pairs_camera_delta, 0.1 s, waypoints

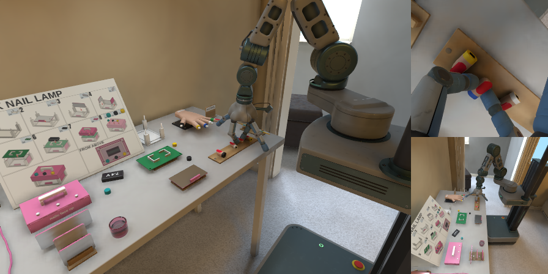R 137 7 938, -2 86 51, -76 32 -57, 10, tips 0 -15 156, 126 0 136, 0 15 156, -123 0 138. Base. Camera 468, -3 -89 -46

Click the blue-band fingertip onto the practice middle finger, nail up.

position x=+0 y=-8 z=-4 grip=-10 thumb thumb_x=+0 thumb_y=+25 thumb_z=-17 index index_x=+0 index_y=+0 index_z=+0 middle middle_x=+0 middle_y=-42 middle_z=-37 ring ring_x=-3 ring_y=+0 ring_z=-3 | base forward=+0 left=+0 turn_left=+0.0
